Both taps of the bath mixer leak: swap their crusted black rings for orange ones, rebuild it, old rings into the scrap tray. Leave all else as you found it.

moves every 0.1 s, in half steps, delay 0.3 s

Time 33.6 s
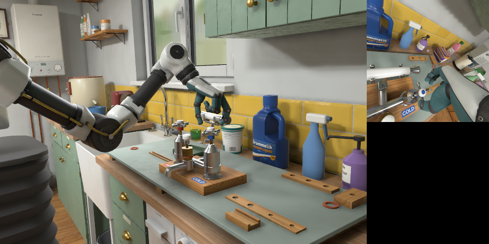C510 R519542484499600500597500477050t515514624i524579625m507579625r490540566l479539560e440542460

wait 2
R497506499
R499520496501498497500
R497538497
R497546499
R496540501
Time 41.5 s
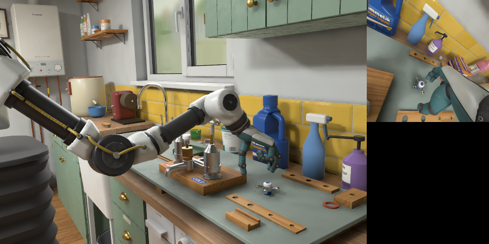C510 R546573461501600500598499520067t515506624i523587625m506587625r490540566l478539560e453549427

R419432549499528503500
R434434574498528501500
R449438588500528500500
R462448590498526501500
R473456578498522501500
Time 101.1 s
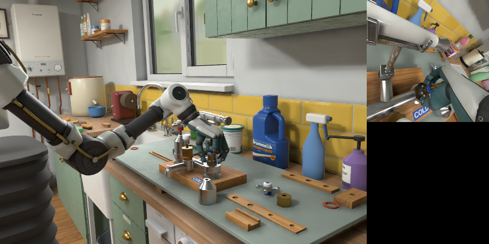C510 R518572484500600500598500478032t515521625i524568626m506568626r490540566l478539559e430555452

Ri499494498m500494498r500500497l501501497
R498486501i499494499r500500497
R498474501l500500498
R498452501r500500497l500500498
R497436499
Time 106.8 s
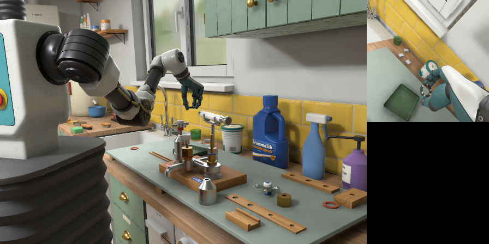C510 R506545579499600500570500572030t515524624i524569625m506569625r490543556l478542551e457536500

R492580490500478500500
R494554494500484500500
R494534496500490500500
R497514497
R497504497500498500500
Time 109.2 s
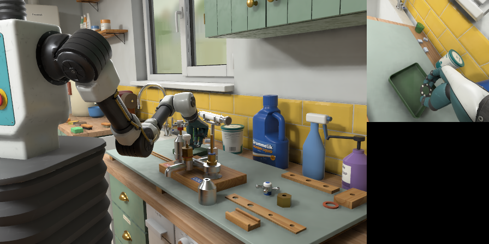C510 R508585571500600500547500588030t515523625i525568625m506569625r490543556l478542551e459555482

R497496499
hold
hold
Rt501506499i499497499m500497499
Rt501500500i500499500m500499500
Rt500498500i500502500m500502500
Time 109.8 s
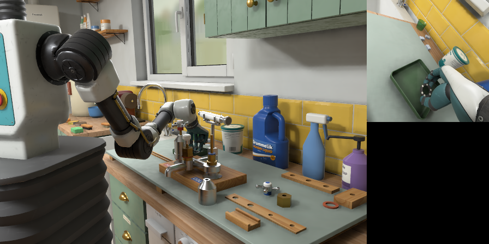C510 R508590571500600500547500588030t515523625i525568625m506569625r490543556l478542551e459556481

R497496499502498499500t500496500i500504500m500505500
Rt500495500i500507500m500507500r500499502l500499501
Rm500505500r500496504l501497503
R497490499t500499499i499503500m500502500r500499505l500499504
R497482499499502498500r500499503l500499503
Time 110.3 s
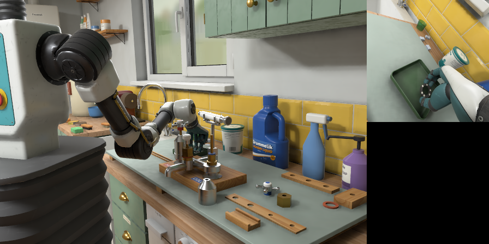C510 R508590571500600500547500588037t515520625i525571625m506572625r490543556l478542551e459556481

R497468499r499501505l501500506
R497458499
R497460499
R498470501r500500502l500500501
R497484499
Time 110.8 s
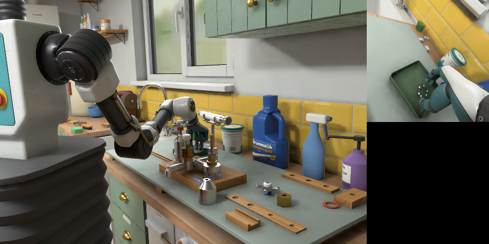C510 R508586571501600500547499588043t515518624i524576625m506576625r490541563l479539557e459556482

hold
Rr500499501
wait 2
Ri500501500m500499500
Rt499493502i498509502m500491497
Rt499482502i495520501m499475479
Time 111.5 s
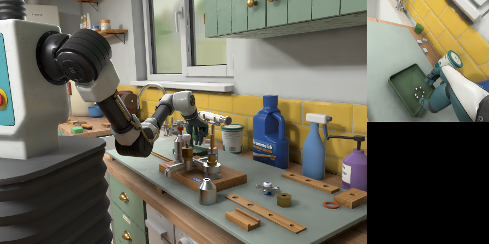C510 R508582571501600500547499588043t515518624i524576625m506576625r490540566l478539559e459555483

Rt500475499i493525498m500470459
Rt501477497i494520496m501479459
Ri496511497m501493476
Rm500500488
Rm500500495
Rm500500496
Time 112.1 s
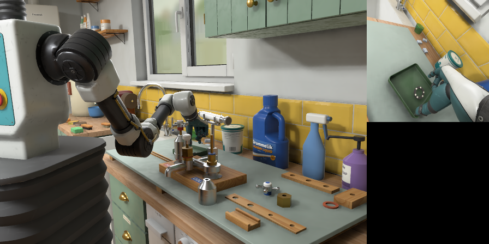C510 R508582571501600500547499588064t515494624i517601625m506544587r490540566l478539559e459555483

hold
hold
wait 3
R501488496500504500500t500504501i500494502
R508476491500508500500t500512502i500482499
R519452481500516500500t500512501i500484499
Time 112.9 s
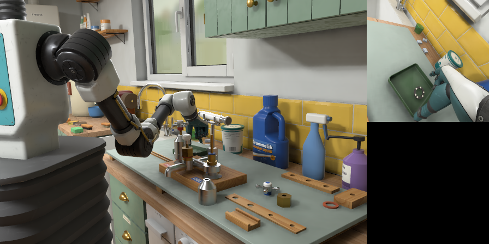C510 R508582571501600500547499588072t516487623i515606624m506543574r490540566l478539559e459555483

R529434472500522500500t500512499i500489494
R539414464500530500500t500510493i501489483
R543404459500534500500t500512487i501490485
R548396455500538500500t500511484i500497492
R549402450500538500500t500506494i499500500
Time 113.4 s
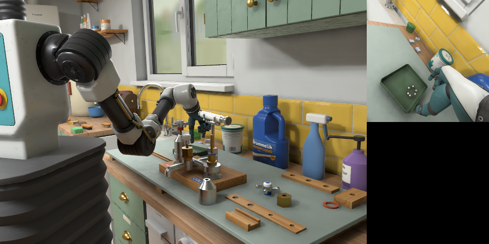C510 R512573567500600500557499582047t516502624i515586621m506543574r490540566l478539559e461554483

R553404445499540498500t499504499i500496498m500500498r500500499l500500499
R557412437499540498500t499500500i500499500m501500500r501500500l501500500
R561430428500540500500t499502498i500498500m500500499r500500499
R564448418500542500500t501500496i500502500m500500501r500500501l500500501
R565468409500540500500
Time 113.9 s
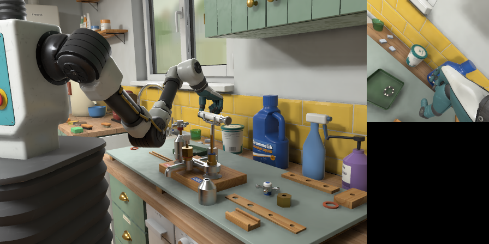C510 R525550556501600501580499560030t516515611i516576608m506543573r490540566l478539559e469549486

R565482403499540498500t501500498
R563496402497538499500t500500499i500500499
R562506400499538498500
R562516400499534498500
R562520400499534498500
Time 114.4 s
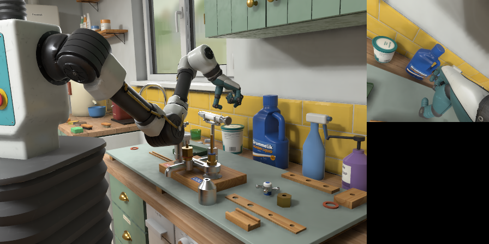C510 R541542535501600501595498531030t516516607i516578608m506543574r490540566l478539560e482547480

R559524399500534500500
R558524401500536500500
R558528399499538498500
R556530402499538498500
R554534402499540498500
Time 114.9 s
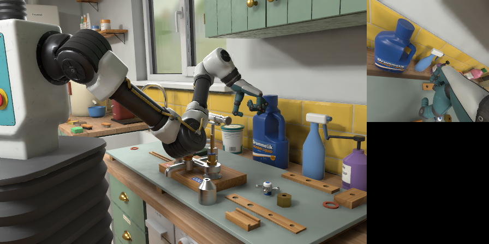C510 R556547511502600501600498502029t516516607i516578607m506543574r490540566l478539560e497549459

R553534405501540497500
R550536408501542497500
R545538412502540499500
R542540417500542500500
R541538419499542498500
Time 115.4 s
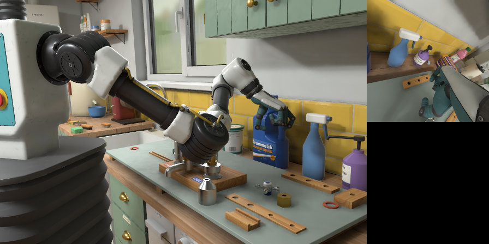C510 R570555488503600500595497470029t516516607i516578607m506543574r490540566l478539560e508543433

R538536422499542498500
R535532426499542498500
R531528429500542500500
R528526430500542500500
R526524432499540498500
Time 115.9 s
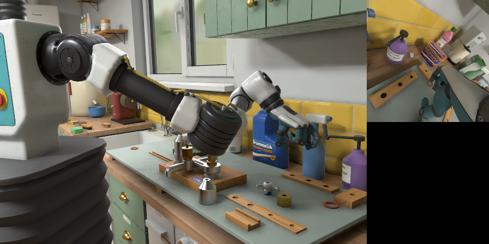C510 R580565468504600499579496439029t516516607i516578607m506543574r490540566l478539560e513533417

R523522436501540497500
R519520437501540497500
R517518437499542498500
R516516444500538500500
R512514454500532500500
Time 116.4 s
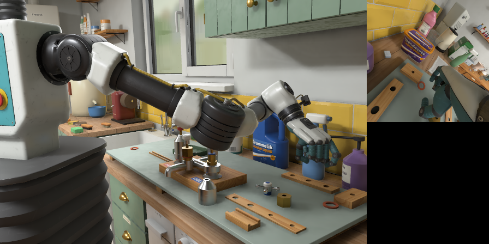C510 R587572452504600499555497416029t516516607i516578607m506543574r490540566l478539560e515530415

R510508467499522498500
R503504478499514498500
R501500489
R496496495500502500500
R496496499
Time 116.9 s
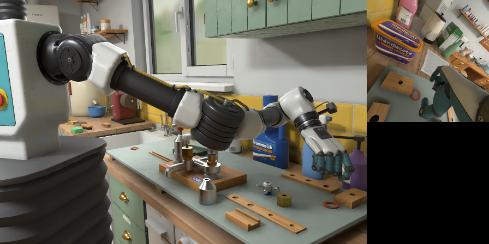C510 R591576441504600498531496405029t516516607i516578607m506543574r490540566l478539560e515530417

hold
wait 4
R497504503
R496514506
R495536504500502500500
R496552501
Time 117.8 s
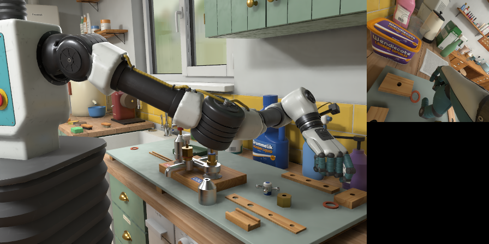C510 R592577440504600497529496404029t516516607i516578607m506543574r490540566l478539560e515530417

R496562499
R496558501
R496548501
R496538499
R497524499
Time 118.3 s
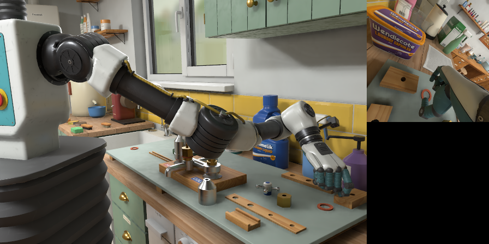C510 R591588440504600497528496404029t516516607i516578607m506543574r490540566l478539560e512537423

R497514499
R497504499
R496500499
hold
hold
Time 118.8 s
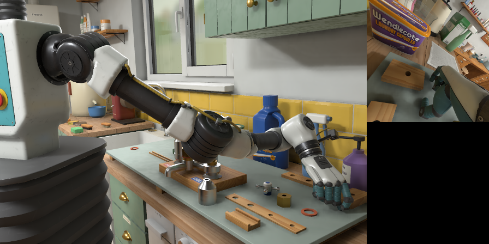C510 R592595441504600497528496404029t516516607i516578607m506543574r490540566l478539560e510541428

R496490499
R496478499
R497454499
R496434499
R496420499
R496424499
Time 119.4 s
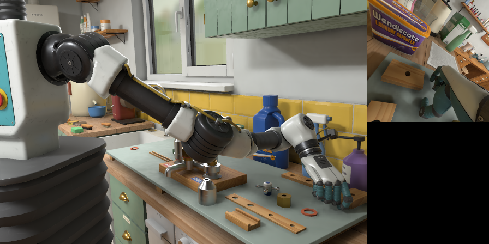C510 R591594441504600497528496404029t516516607i516578607m506543574r490540566l478539560e510540427

R498438501
R496458501500500500500
R496476501
hold
hold
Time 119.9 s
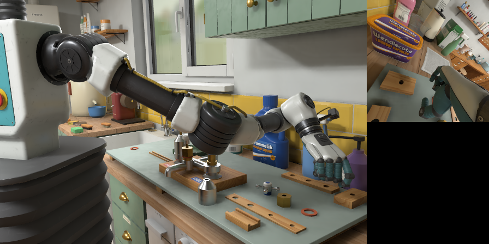C510 R592579441504600497528496404029t516516607i516578607m506543574r490540566l478539560e514533420

hold
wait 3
R495494504500496500500
R493492511500492500500
R492484521500484500500
R490480533500476500500
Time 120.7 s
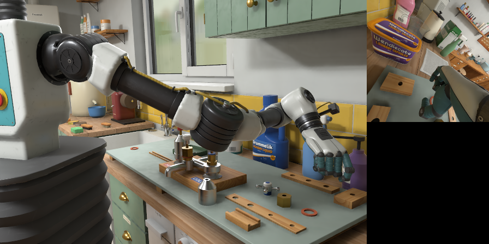C510 R592577441504600497528496404029t516516607i516578607m506543574r490540566l478539560e515532419

R487474544500468500500
R483472552500462500500
R484470554502460499500
R484470554502460499500
R484470556500460500500
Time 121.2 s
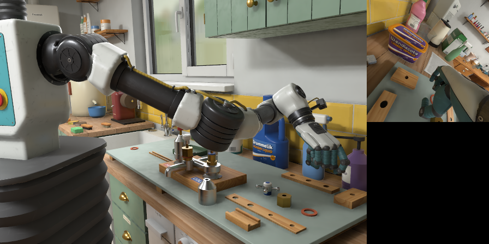C510 R590573448504600498545496411029t516516607i516578607m506543574r490540566l478539560e515531418

R484470556500458500500
R484470556500460500500
R486470553500460500500
R487474551502464499500
R489478544502468499500
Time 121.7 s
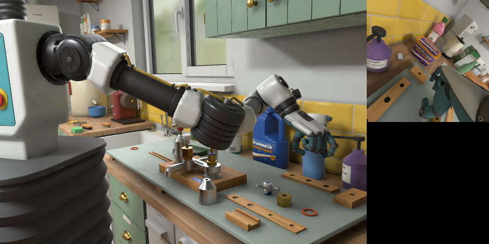C510 R587567461505600500572496431029t516516607i516578607m506543574r490540566l478539560e515530415

R491482530500478500500
R494488519500486500500
R495492510
hold
hold
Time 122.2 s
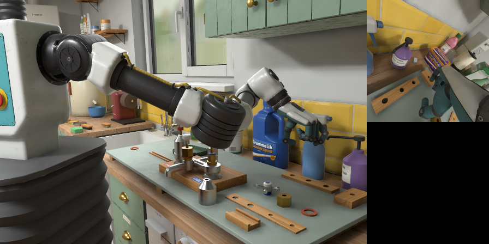C510 R585562471505600501587496451029t516516607i516578607m506543574r490540566l478539560e515529416

hold
B498503496
B493511485
B486522470
R488490495 B479533456
B475541446
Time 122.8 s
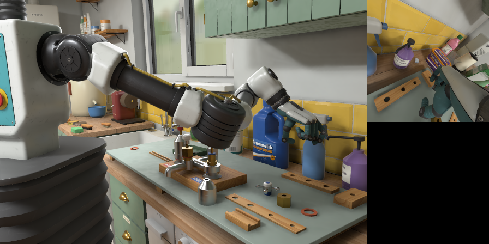C510 R585562472505600502588496453029t516516607i516578607m506543574r490540566l478539560e515529416

B473544442
B474542443
B478536451
B484527463
B491515479
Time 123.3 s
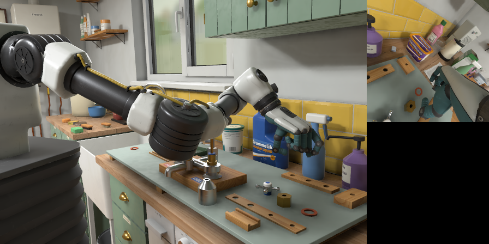C510 R566561439505600501579496439029t516516607i516578607m506543574r490540566l478539560e490528394

hold
hold
hold
hold
hold
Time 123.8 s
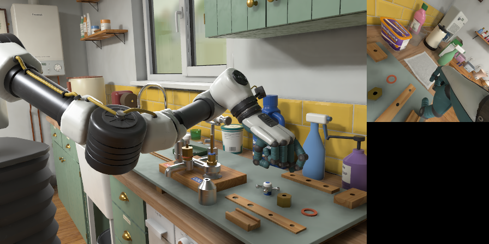C510 R550561417505600500572496431029t516516607i516578607m506543574r490540566l478539560e469530383

hold
hold
hold
hold
hold
